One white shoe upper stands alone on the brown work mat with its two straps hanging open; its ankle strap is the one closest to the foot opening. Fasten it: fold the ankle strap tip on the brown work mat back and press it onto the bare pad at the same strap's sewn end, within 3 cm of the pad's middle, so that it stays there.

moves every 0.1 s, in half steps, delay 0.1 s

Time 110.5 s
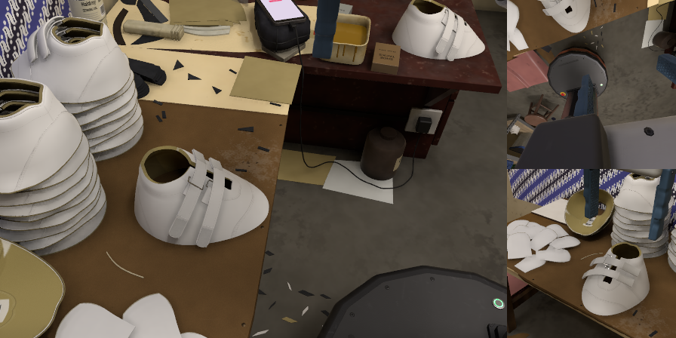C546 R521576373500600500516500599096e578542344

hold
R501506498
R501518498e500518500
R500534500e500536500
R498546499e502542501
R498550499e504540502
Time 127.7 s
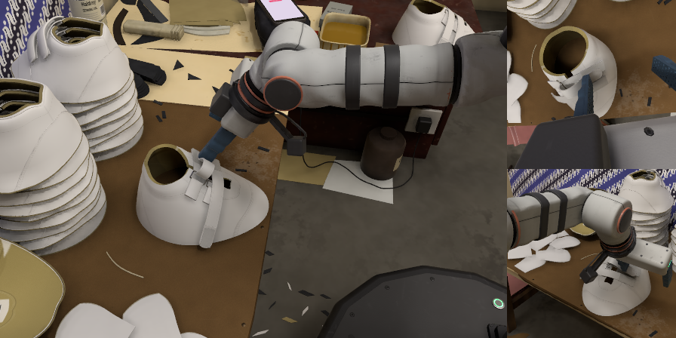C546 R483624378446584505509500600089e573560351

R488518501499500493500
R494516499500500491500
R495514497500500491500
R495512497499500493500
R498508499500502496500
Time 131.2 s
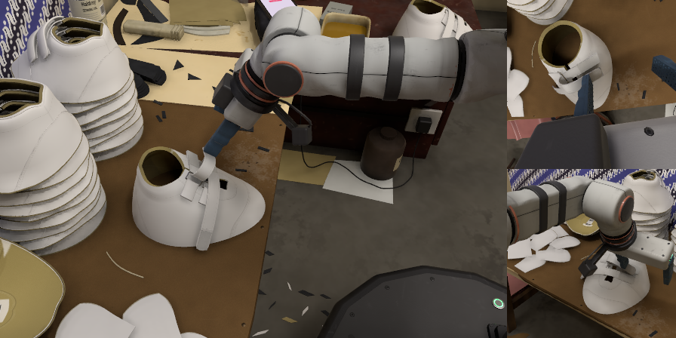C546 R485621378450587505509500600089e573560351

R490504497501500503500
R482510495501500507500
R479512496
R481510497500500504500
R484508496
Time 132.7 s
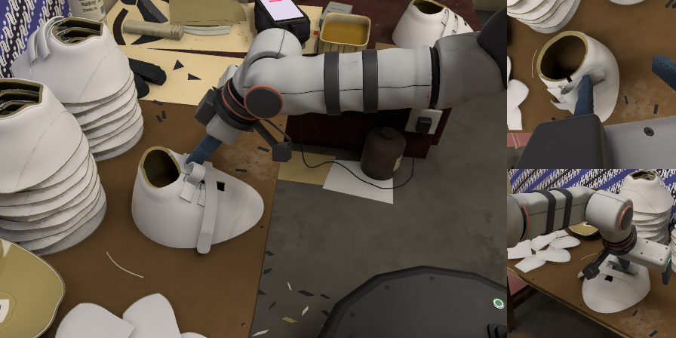C546 R477627377447585505510500600089e566560351

R490512497
R494510499
R494508499
hold
hold
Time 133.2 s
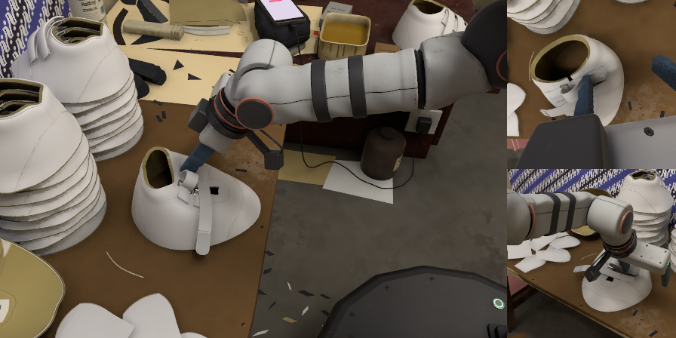C546 R475630376448585505510500600089e563559351

R501500498
hold
hold
hold
R507490499501500498500
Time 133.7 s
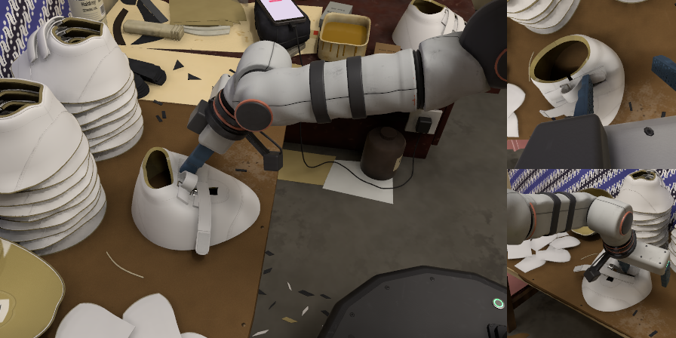C546 R475630376447585505510500600089e563559351

R512482499500500496500
R514476498
R516472499
R518470500
R516470499
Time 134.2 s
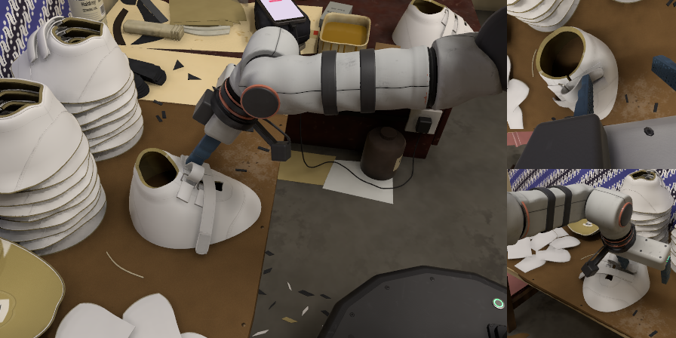C546 R478626376449586505510500599089e567560350

R509482500
R503494499
hold
hold
R513480500499500497507
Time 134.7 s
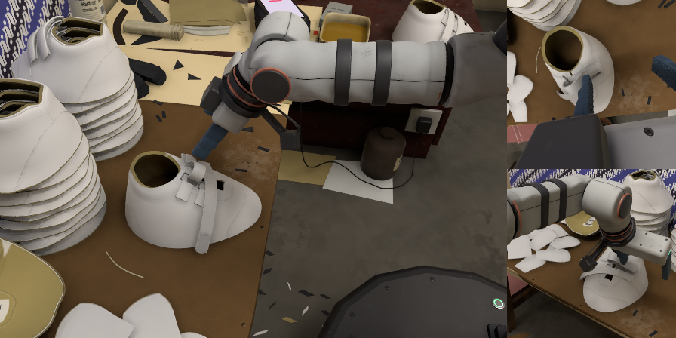C546 R481621376449586505510500600089e570560349

R527460500500500496500
R538446502500498496500
R539440502499498493500
R538446502499500493500
R530458500498500495500
